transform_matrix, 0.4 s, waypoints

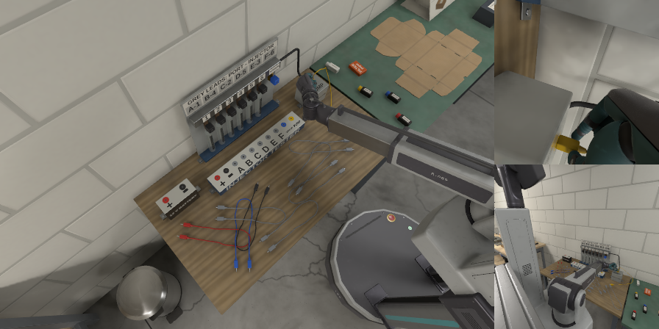R 846 69 902, 29 -87 -40, 96 28 8, 0, tips 9 40 120, 15 68 123, 7 32 70, -8 29 64, -17 31 56. Base. Camera 199 753 1949, 38 -20 -90, -50 -87 -2
matrix: -0.044 0.956 0.291 0.846 0.409 0.283 -0.868 0.069 -0.912 0.080 -0.403 0.902; gripper: 0.000; thumb: 0.009 0.040 0.120; index: 0.015 0.068 0.123; middle: 0.007 0.032 0.070; ring: -0.008 0.029 0.064; little: -0.017 0.031 0.056
base: 0.000 0.000 0.000

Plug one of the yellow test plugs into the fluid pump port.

matrix: -0.050 0.957 0.286 0.848 0.419 0.280 -0.864 0.069 -0.907 0.077 -0.415 0.901; thumb: 0.012 0.040 0.120; index: 0.015 0.065 0.123; middle: 0.007 0.034 0.078; ring: -0.008 0.030 0.071; little: -0.017 0.032 0.064
